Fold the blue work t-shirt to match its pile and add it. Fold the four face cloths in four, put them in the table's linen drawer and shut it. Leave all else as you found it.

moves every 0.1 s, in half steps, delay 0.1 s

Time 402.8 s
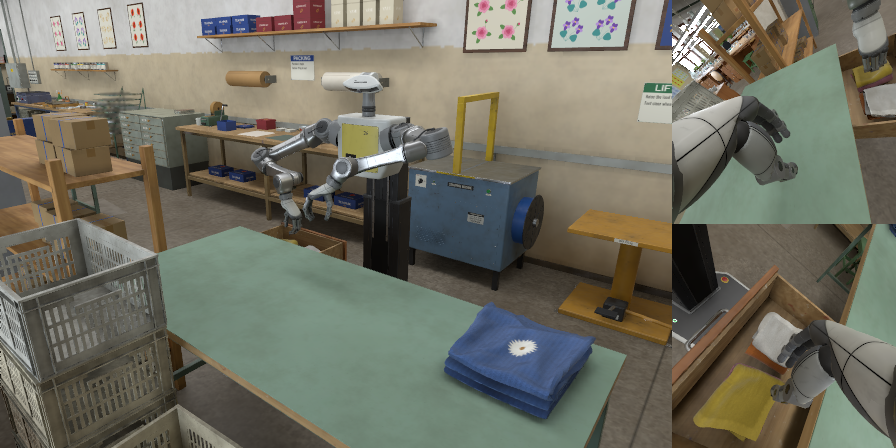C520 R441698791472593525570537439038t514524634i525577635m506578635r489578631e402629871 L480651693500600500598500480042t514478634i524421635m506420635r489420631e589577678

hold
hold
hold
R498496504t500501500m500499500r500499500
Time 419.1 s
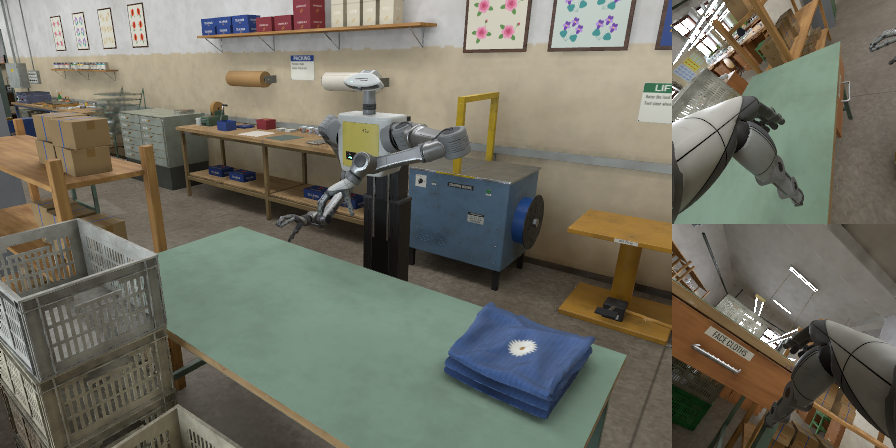C520 R433715817444553436465415460104t509490633i525612635m507612635r489612631e521663909 L497650702500600500600500495104t509511633i525388635m507387636r488386632e606578681

hold
hold
hold
hold
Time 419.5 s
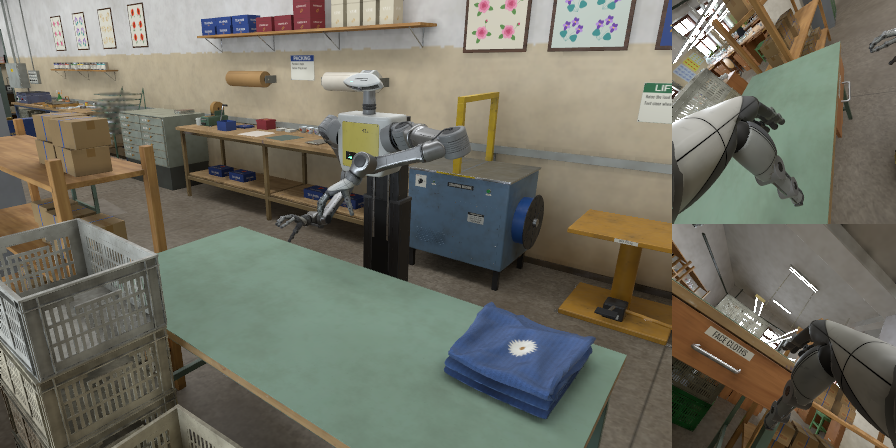C520 R433715817444553436465415460104t509489633i525608636m507613635r489613631e521663909 L497650702500600500600500495104t509511633i525388635m507387636r488386632e606578681

hold
hold
hold
hold
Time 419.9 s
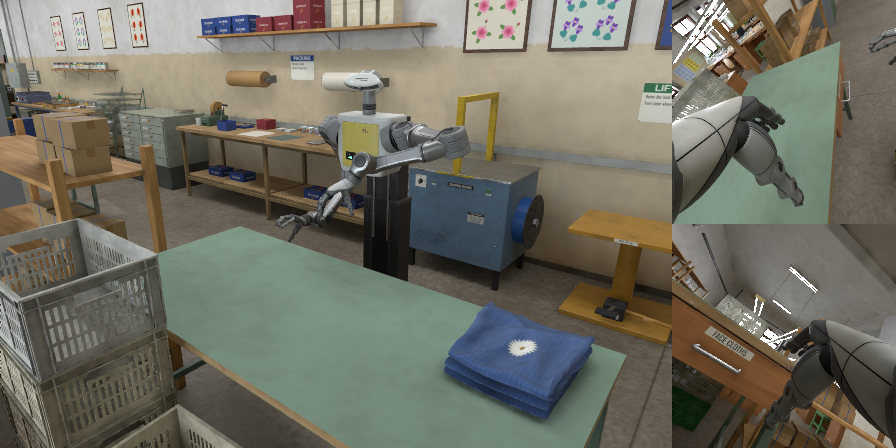C520 R433715817444553436465415460104t509489633i525608636m507613635r489613631e521663909 L497650702500600500600500494104t509511633i525388635m507387636r488386632e606578681

hold
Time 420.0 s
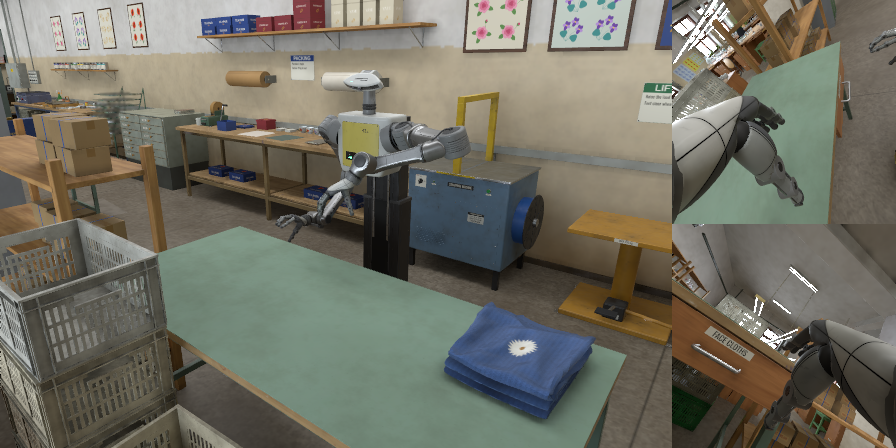C520 R433715817444553436465415460104t509489633i525608636m507613635r489613631e521663909 L497650702500600500600500494104t509511633i525388635m507387636r488386632e606578681

hold
hold
hold
hold
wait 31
done
